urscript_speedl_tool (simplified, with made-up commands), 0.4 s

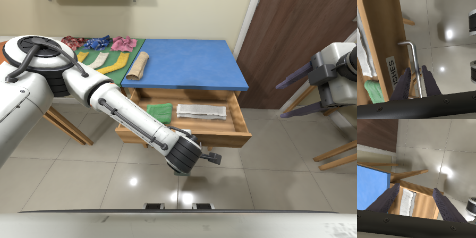R 348 276 297, 2 91 42, -4 42 -91, 91. L 16 476 214, 2 90 44, -4 44 -90, 30. Base. Head 0 52. Camera 1177, 0 78 62, 100 0 0

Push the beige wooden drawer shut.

right: speedl(in_tool([0.000, 0.000, 0.000, 0.00, 0.00, 0.00]), a=5)
right: rq_move(73)
left: speedl(in_tool([0.001, 0.000, 0.000, 0.00, 0.00, 0.00]), a=5)
left: rq_move(254)
set_base([0.000, 0.000, 0.000])
set_head([0.00, 0.00])
